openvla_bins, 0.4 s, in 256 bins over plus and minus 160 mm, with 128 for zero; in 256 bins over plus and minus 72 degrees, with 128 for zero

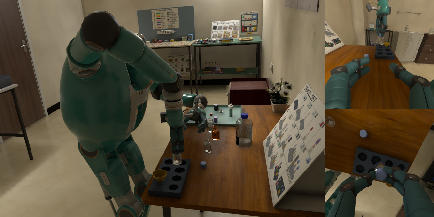R 48 136 987, 7 94 33, 9 32 -94, 13, tips 0 -15 145, 12 15 146, -12 15 146. L 129 84 1234, -26 49 -83, -96 -2 29, 44, tips 0 31 145, 12 -31 147, -12 -30 146. Base. Camera 587, -8 -94 -34

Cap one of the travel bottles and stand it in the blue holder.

111 161 81 129 144 134 0 128 128 128 128 128 128 128 128 128 128 128 128 128 128 128 91 128 128 128 128 128 128 128 128 128 128 128 128
